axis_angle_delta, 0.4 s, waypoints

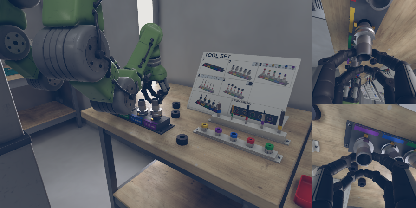R 433 -57 121, 14 4 -99, -31 95 0, 24, tips 19 -20 146, 18 20 146, -18 4 141, -18 -6 141. L 419 168 140, 12 -52 -85, 97 22 0, 24, tips 18 20 146, 18 -20 146, -18 -5 140, -18 5 140. Base. Camera -162 -595 425, 68 63 -38, 66 -75 -4

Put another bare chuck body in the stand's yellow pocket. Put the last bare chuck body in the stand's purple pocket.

right position: -0.1 0.0 0.2; rotation: -0.42 0.91 -0.02 0.1; gripper: 1.0; thumb: 0.0 2.6 -1.2; index: 0.0 -3.9 -2.1; middle: 0.0 -1.9 -1.1; ring: 0.0 2.0 -1.2
left position: -0.1 0.1 -0.7; rotation: 0.51 -0.30 0.80 0.3; gripper: 0.9; thumb: 0.0 -2.6 -1.2; index: 0.1 3.8 -2.1; middle: 0.0 1.9 -1.1; ring: 0.0 -1.9 -1.1
base: 0.0 0.0 0.0
